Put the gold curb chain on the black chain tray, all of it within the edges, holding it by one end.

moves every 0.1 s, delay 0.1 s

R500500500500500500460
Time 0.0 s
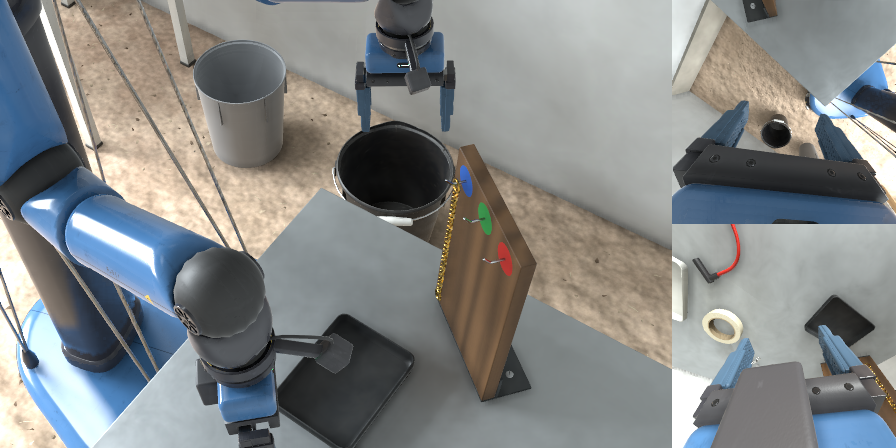C553 R484712350511599492488509599094e423678407 L526712458507599492400507507094e461678509

R501498503500496499460
R503496507500489497460
R506494512500481496460
R508491516499475494466
R509489519498470493500
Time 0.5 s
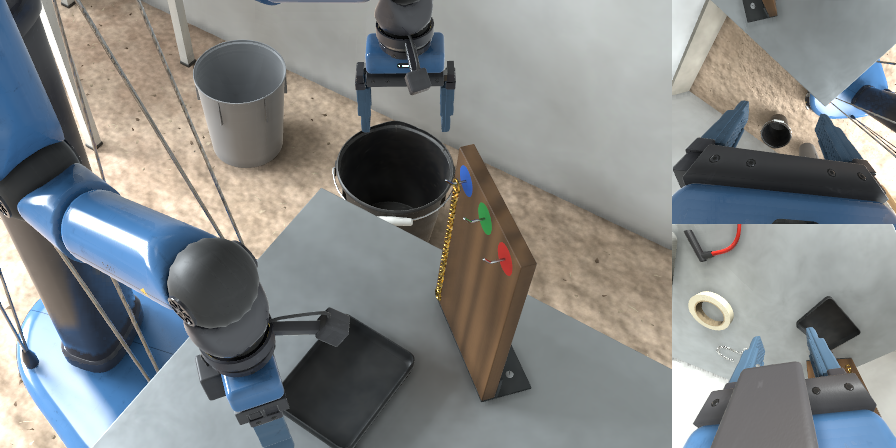C553 R486709354517598494468511594055e421678408 L526712458507599492400507507094e461678509

R510489521497467492500
R511488522495466491500
R511488522494466490500
R511488522493466490500
R511488522492467491500
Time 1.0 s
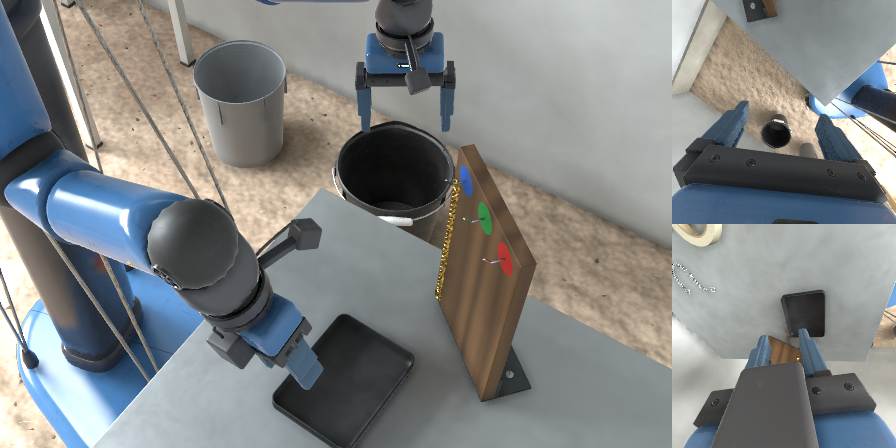C553 R492702367536593503419530550042e416679414 L526712458507599492400507507094e461678509

R511488521491467491500
R511488521490468490500
R511488522488469490500
R511488522487469490500
R511488521487469490500
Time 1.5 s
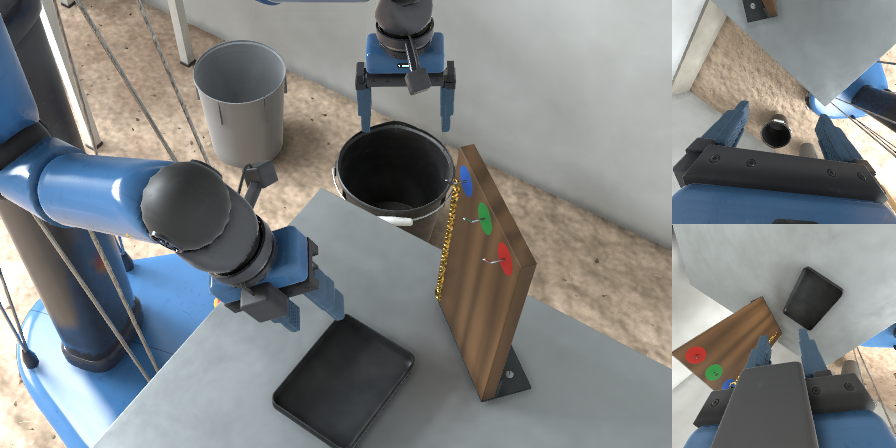C553 R498696379548587509414549488042e412679417 L526712458507599492400507507094e461678509

R511489521486470490500
R512489521485470489500
R512488521484471489500
R512488520483472490500
R512489520482472491500
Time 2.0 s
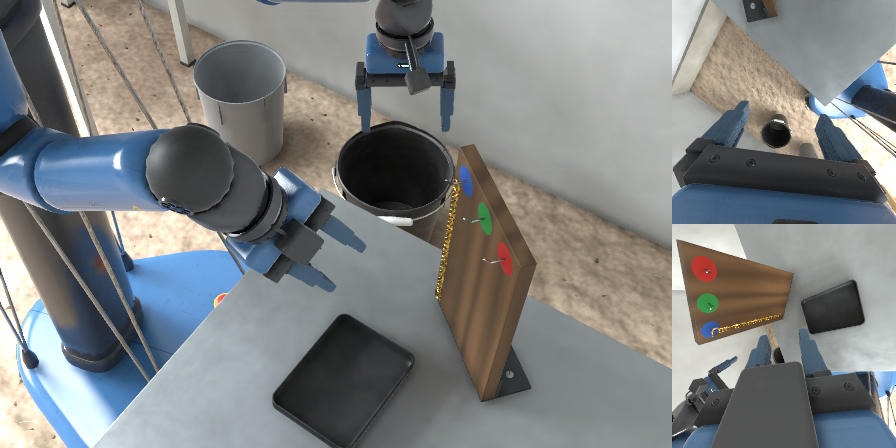C553 R505690390558580515448550431042e410679418 L526712458507599492400507507094e461678509

R513489520482472490500
R514490520481472490500
R515490519480473491500
R516491518480474491500
R516493515482476492500
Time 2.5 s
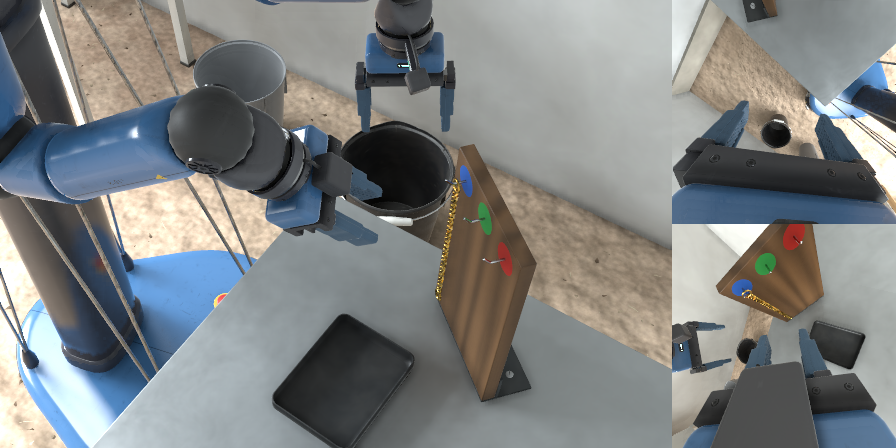C553 R513684401563575517500523403042e411679416 L526712458507599492400507507094e461678509

R514494512484479494500
R512496509487484495500
R509498505491489497500
R505499502495494498500
hold
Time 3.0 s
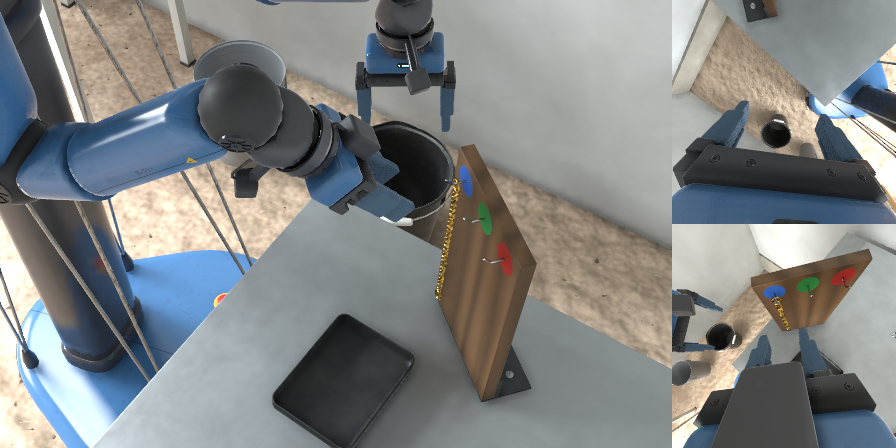C553 R519682405564574519528500404042e415679415 L526712458507599492400507507094e461678509

hold
hold
hold
R509506505500500501492
R518513509
R524513511
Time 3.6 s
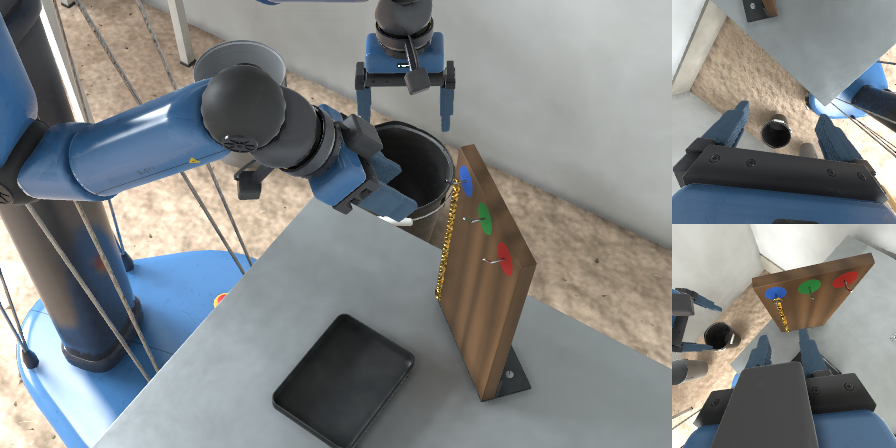C553 R522684407564575519528500404042e417679414 L526712458507599492400507507094e461678509

R525511510
R522507508
R517502506
R512500504
R508500503
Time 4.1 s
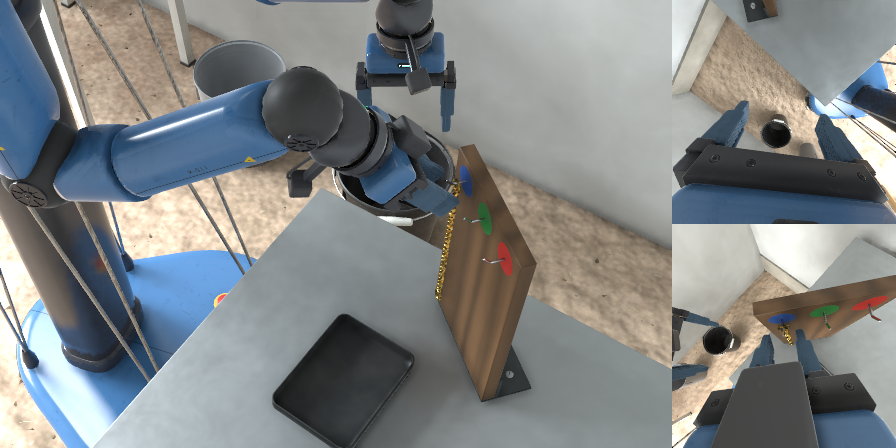C553 R533689411564575519528500404034e424678413 L526712458507599492400507507094e461678509

R504499501
hold
hold
R500500500500500500466
hold
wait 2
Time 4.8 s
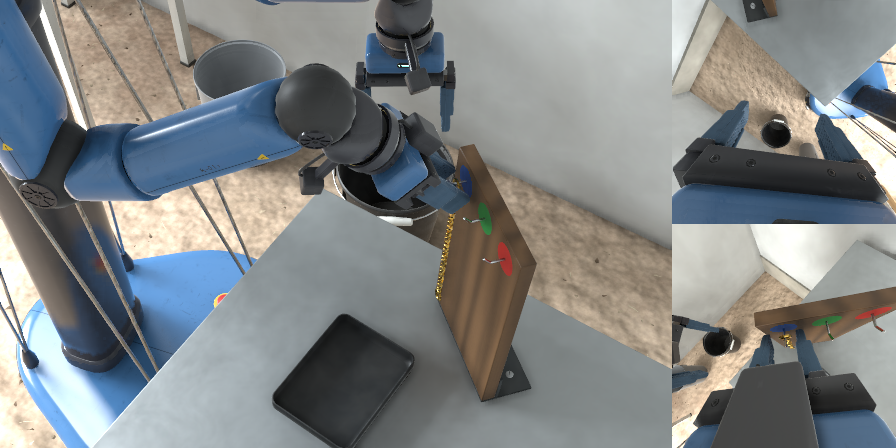C553 R535689411564575519528500404034e426678413 L526712458507599492400507507094e461678509

hold
hold
hold
hold
hold
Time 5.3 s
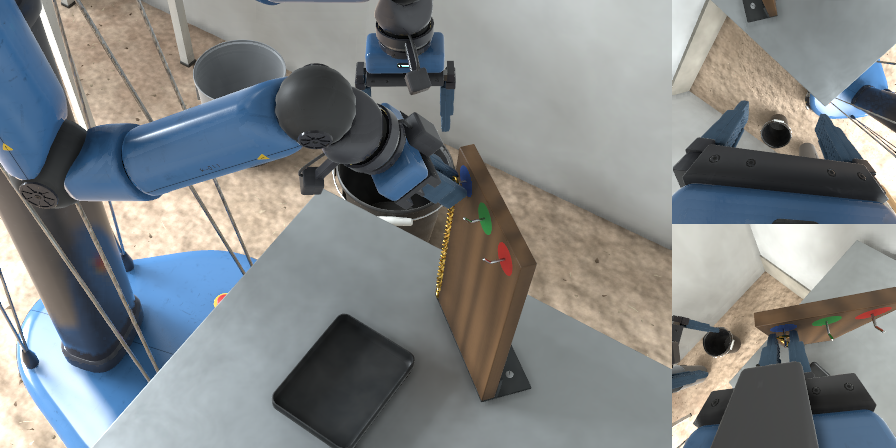C553 R535689411564575519528500404017e426678413 L526712458507599492400507507094e461678509

hold
hold
R498498499
R495496499
R491492498
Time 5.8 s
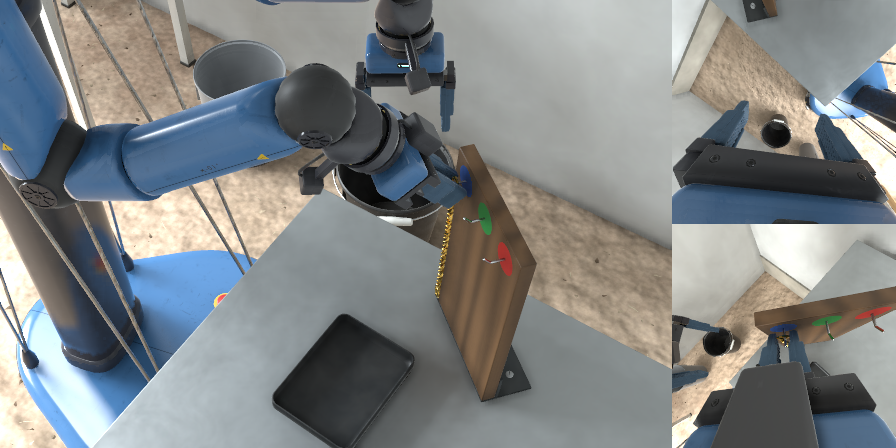C553 R534688411564575519528500404017e425678413 L526712458507599492400507507094e461678509

R488489497500501500500
R484489494500502500500
R480492491500503501500
R476496487500506502500
R474499483499509502500
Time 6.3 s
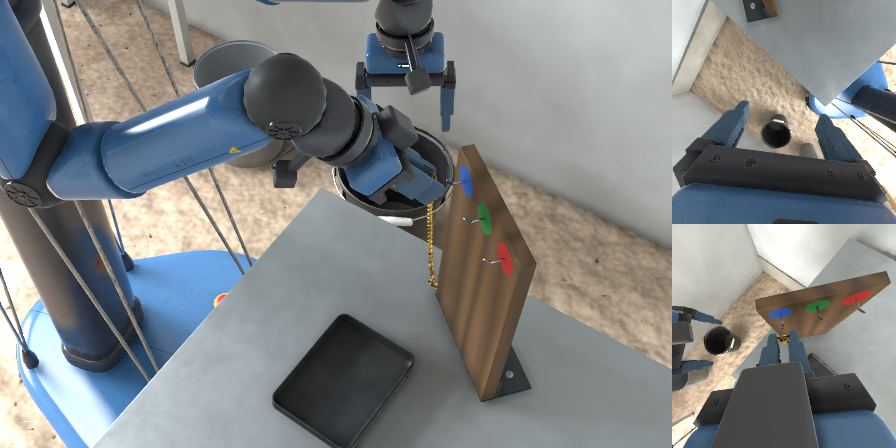C553 R526684408564575516524501403017e419679414 L526712459507599492400507507094e461678509

R474502480499512503500
R474503479500514503500
R477504480500514503500
R481505481499514504500
R486506483499513504500
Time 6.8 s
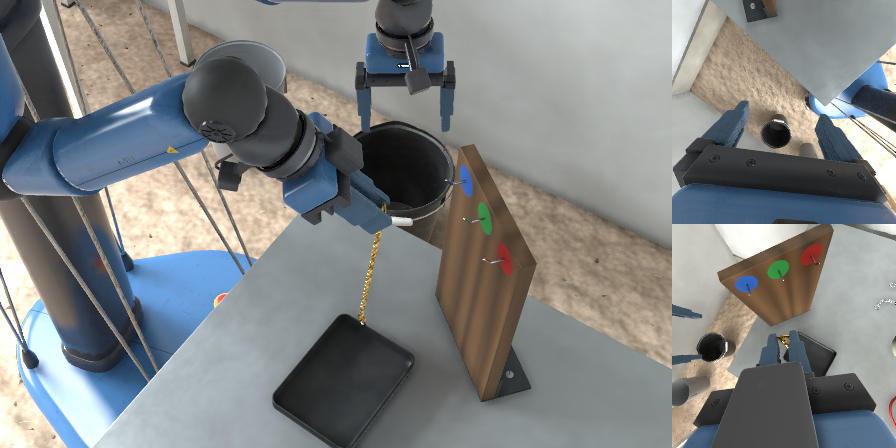C553 R512685397562579500500501400017e409679416 L526712458507599492400507507094e461678509

R489506486500511503500
R493504490500507502500
R496502494500504501500
R498501497
hold
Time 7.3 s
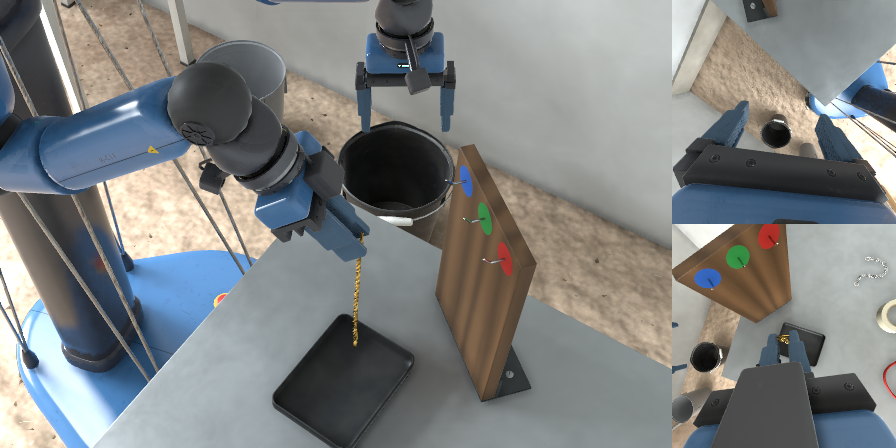C553 R508687391558581491485500401017e407678417 L526712458507599492400507507094e461678509

hold
hold
hold
hold
hold
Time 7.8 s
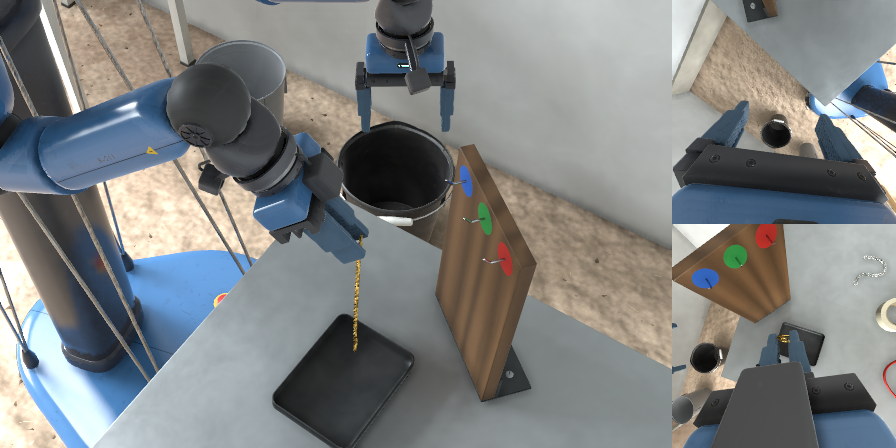C553 R507687391558581491485500401017e407678417 L526712458507599492400507507094e461678509

hold
hold
hold
hold
R500508500
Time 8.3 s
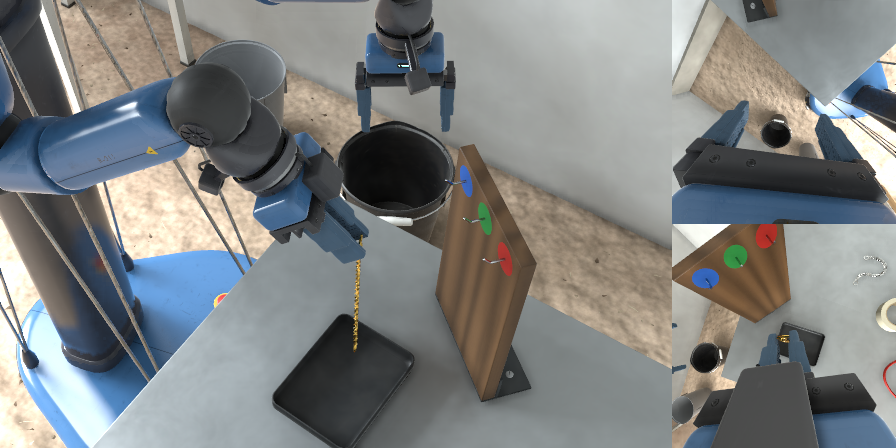C553 R507687391558581491485500401017e407678417 L526712458507599492400507507094e461678509

R499518500
R498528498
R498533497
R497536497
R496536496
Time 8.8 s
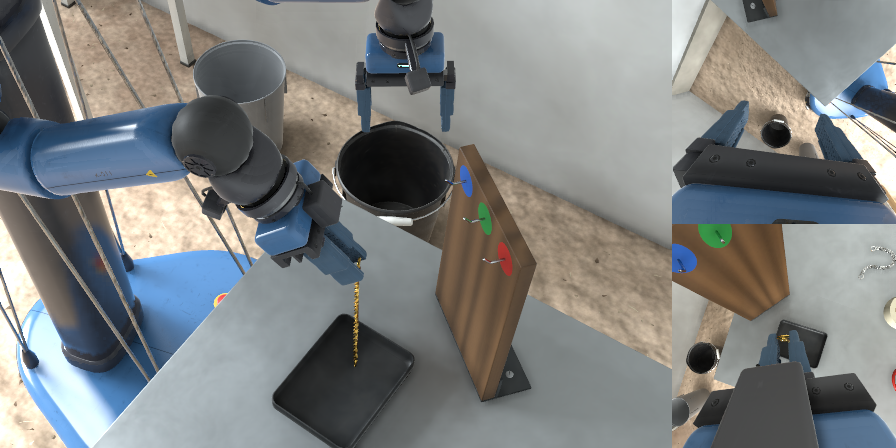C553 R507701390558581492485500401017e400678420 L526712458507599492400507507094e461678509

R496536495
R496536494
R495537494
R495536494499500500500
R495536494
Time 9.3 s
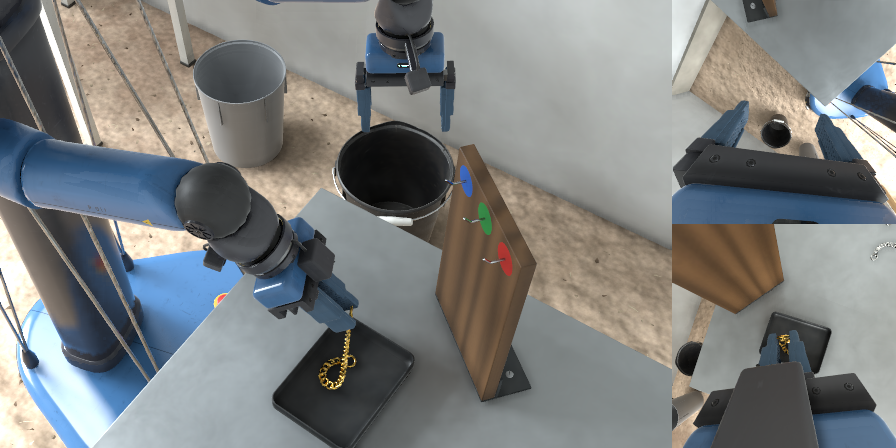C553 R505722387558581491485500401017e397677422 L526712458507599492400507507094e461678509

R494536493
R494536492
R494535492
R494531492
R495526493
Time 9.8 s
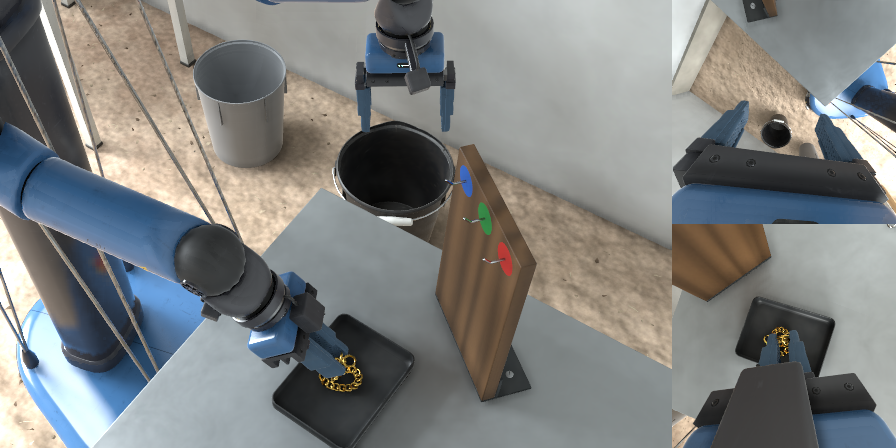C553 R502742383558581491485500401017e398677423 L526712458507599492400507507094e461678509

R497519495
R498512497
R498506499
hold
hold
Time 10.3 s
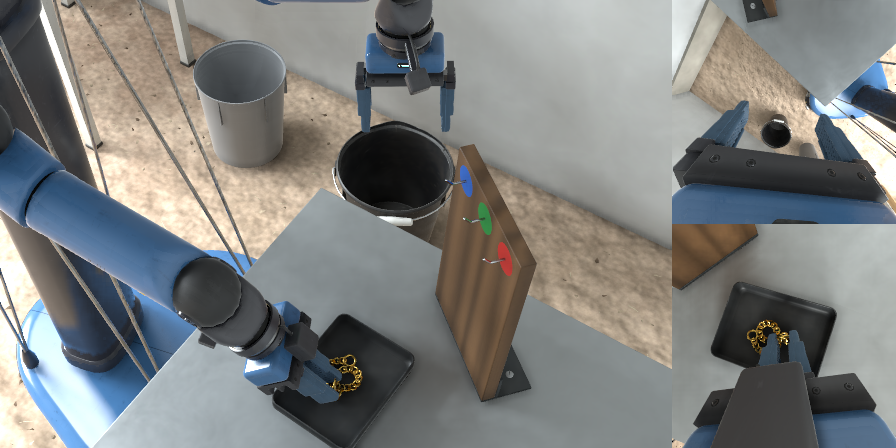C553 R500749381558581491485500401017e400677423 L526712458507599492400507507094e461678509

hold
R500499500500500500517
hold
R500500500
hold
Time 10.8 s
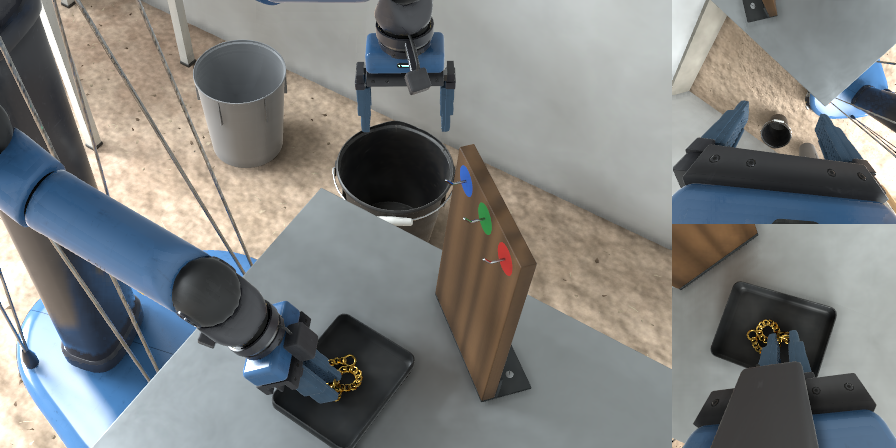C553 R500749381558581491485499401017e400677423 L526712458507599492400507507094e461678509

hold
hold
R500495500
R499486500
R495473501
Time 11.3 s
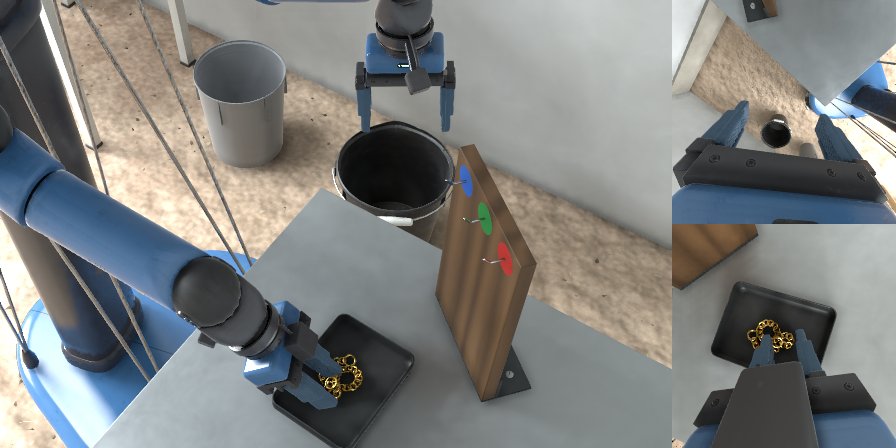C553 R500748381558581491485499401034e400677423 L526712458507599492400507507094e461678509

R491459501
R488453502
R485452502
R485458502
R489469502
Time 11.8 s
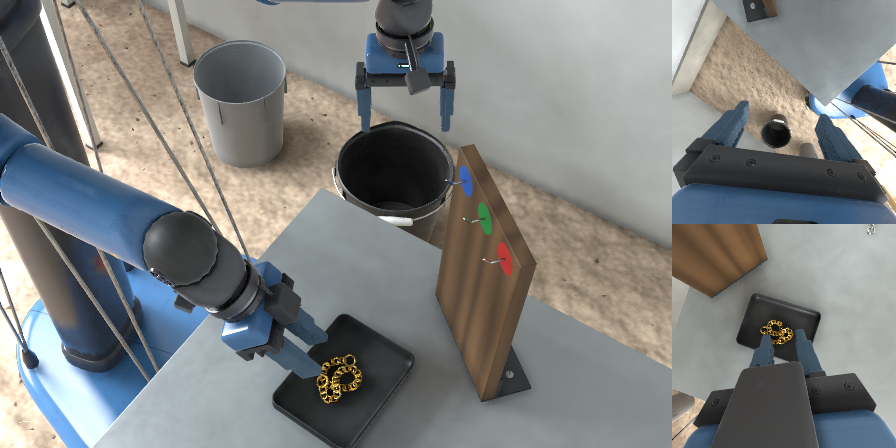C553 R494725382558581491485499401034e391675429 L526712459507599492400507507094e461678509

R494482501
R497493500
hold
hold
hold
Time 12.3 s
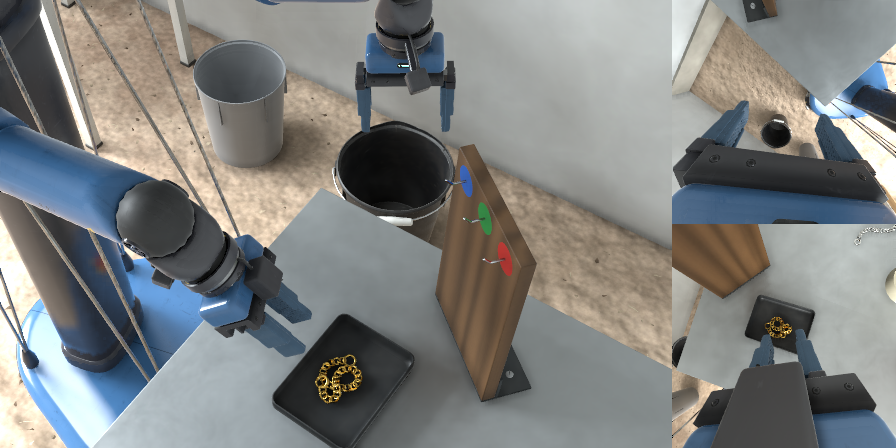C553 R492718382558581491485500401034e390674430 L526712458507599492400507507094e461678509

hold
hold
hold
hold
hold
